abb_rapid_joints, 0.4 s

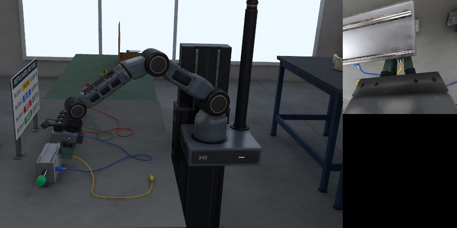R joints 74 50 73 -5 46 20, 216 -579 53, 0 -20 -98, -100 2 0, 19. Torso joints 508. Base. Camera 1654 -366 699, -94 12 -32, 11 99 4
MoveAbsJ [73.8,50.4,73.2,-4.7,45.7,20.2], vmax, fine, tool0;
g_MoveTo 18.5;
Set_torso [508.0];
Set_base [0.0,0.0,0.0];

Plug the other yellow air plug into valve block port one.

MoveAbsJ [73.8,50.2,73.5,-4.8,45.5,20.4], vmax, fine, tool0;
g_MoveTo 29.5;
